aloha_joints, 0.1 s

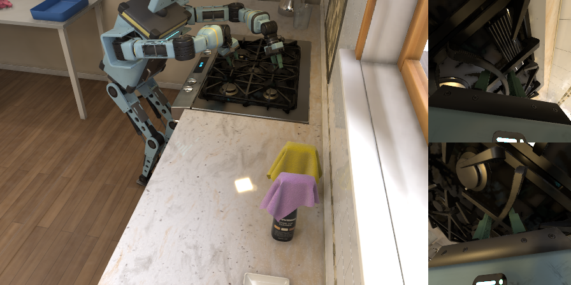R joints 130 -2 -95 88 -91 64 -59, 476 168 38, 20 36 -91, -44 -80 -41, 37. L joints 124 38 -92 73 90 -60 95, 716 227 40, 46 -27 -85, 73 -43 53, 36. Torso joints 372. Base. Camera 1299 -1586 997, -37 69 -62, 88 48 1
[2.157, 0.665, -1.601, 1.275, 1.569, -1.041, 1.666, 0.33, 2.273, -0.027, -1.652, 1.537, -1.596, 1.124, -1.028, 0.34, 0.372, 0.000, 0.000, 0.000]

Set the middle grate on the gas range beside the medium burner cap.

[2.150, 0.665, -1.603, 1.281, 1.560, -1.042, 1.667, 0.14, 2.267, -0.026, -1.660, 1.544, -1.601, 1.123, -1.037, 0.13, 0.374, 0.000, 0.000, 0.000]
